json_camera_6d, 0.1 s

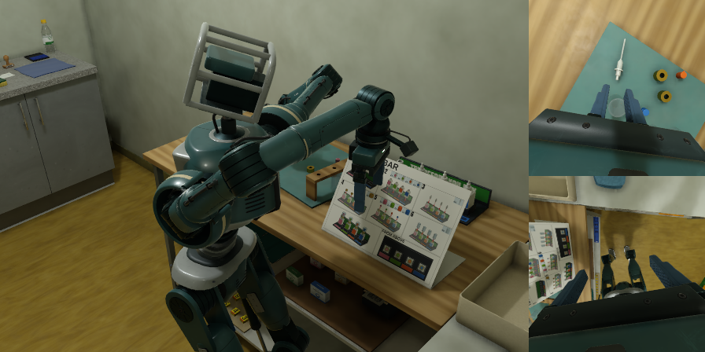R 227 35 1174, 4 86 50, -48 46 -75, 110. L 35 -134 2175, -28 69 67, 59 -43 69, 27. Base. Camera 1073, -4 -86 -50
{"right": {"position": [0.227, 0.035, 1.174], "rotation": [0.877, 0.209, -0.433, -0.479, 0.457, -0.750], "gripper": 0.110}, "left": {"position": [0.035, -0.134, 2.175], "rotation": [-0.755, -0.591, 0.284, 0.591, -0.426, 0.685], "gripper": 0.027}, "base": [0.000, 0.000, 0.000]}

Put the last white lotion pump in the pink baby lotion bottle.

{"right": {"position": [0.227, 0.035, 1.174], "rotation": [0.877, 0.209, -0.433, -0.479, 0.456, -0.750], "gripper": 0.110}, "left": {"position": [0.034, -0.135, 2.176], "rotation": [-0.752, -0.595, 0.283, 0.593, -0.424, 0.684], "gripper": 0.027}, "base": [0.000, 0.000, 0.000]}
